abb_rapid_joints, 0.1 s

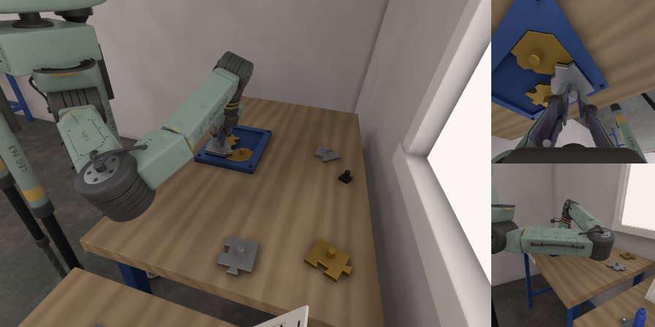R joints 29 86 -71 122 -64 98 -58, 494 231 63, -33 15 -93, -42 -91 0, 15. Torso joints 618. Base. Camera 892 -337 461, -38 73 -57, 87 49 5
MoveAbsJ [29.4,86.2,-70.5,121.8,-64.2,97.7,-57.9], vmax, fine, tool0;
g_MoveTo 15.1;
Set_torso [618.1];
Set_base [0.0,0.0,0.0];

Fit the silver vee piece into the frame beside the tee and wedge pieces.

MoveAbsJ [29.2,86.1,-71.0,121.6,-64.2,97.8,-57.9], vmax, fine, tool0;
g_MoveTo 0.0;
Set_base [-0.2,0.1,0.0];
